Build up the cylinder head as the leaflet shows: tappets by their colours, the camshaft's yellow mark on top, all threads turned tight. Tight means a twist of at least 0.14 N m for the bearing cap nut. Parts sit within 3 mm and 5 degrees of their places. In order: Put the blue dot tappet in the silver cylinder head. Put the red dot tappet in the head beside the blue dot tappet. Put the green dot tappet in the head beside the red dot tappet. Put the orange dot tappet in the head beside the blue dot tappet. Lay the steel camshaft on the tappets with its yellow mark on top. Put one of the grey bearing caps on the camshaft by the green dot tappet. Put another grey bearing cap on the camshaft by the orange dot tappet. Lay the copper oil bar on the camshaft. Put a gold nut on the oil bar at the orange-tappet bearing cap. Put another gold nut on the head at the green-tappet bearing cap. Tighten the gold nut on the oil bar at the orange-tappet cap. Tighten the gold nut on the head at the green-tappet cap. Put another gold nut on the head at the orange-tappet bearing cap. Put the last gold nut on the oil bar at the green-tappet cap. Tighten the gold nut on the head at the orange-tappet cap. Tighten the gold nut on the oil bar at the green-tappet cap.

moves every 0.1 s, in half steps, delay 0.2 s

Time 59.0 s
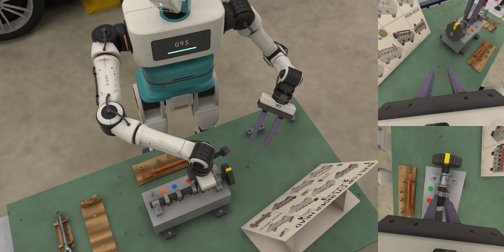C557 R505807383497600508537508408021e439738410 L564809429462578449408475530043e588796527

L580526582503490490500e468490577
L577524588503492488500e470486575
L573518591505494486500e471480570
L567514589507494485500
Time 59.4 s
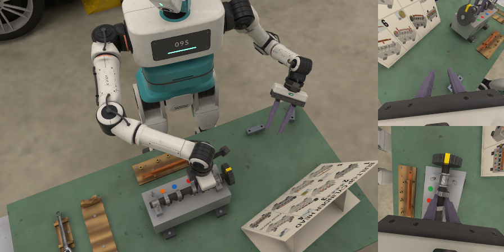C557 R505807383497600508537508408021e439738410 L581815446469579447405479524043e580796545

L561508586509494485500
L552504582509494485500
L546502575507496485500
L539500565507498487500e485474541
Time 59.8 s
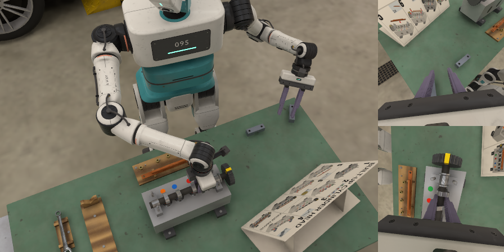C557 R505807383497600508537508408021e439738410 L596818466480584449403489519043e574791559

L532496556507498489500e491474535
L525496544505498492500
L517498533506500494500
L512498521504500496500
